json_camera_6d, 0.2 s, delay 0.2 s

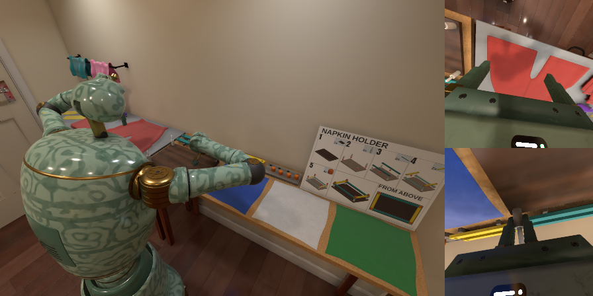R -36 49 1059, 32 35 88, -85 -30 43, 16. L -573 -147 1090, 0 82 57, -88 -26 38, 110. Base. Camera 687, 0 -82 -57
{"right": {"position": [-0.036, 0.049, 1.059], "rotation": [-0.414, 0.887, -0.204, -0.853, -0.299, 0.428], "gripper": 0.016}, "left": {"position": [-0.573, -0.147, 1.090], "rotation": [-0.466, 0.505, -0.727, -0.885, -0.262, 0.385], "gripper": 0.110}, "base": [0.000, 0.000, 0.000]}

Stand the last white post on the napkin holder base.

{"right": {"position": [-0.035, 0.050, 1.060], "rotation": [-0.412, 0.885, -0.217, -0.857, -0.295, 0.422], "gripper": 0.036}, "left": {"position": [-0.573, -0.147, 1.090], "rotation": [-0.466, 0.504, -0.727, -0.885, -0.262, 0.385], "gripper": 0.110}, "base": [0.000, 0.000, 0.000]}
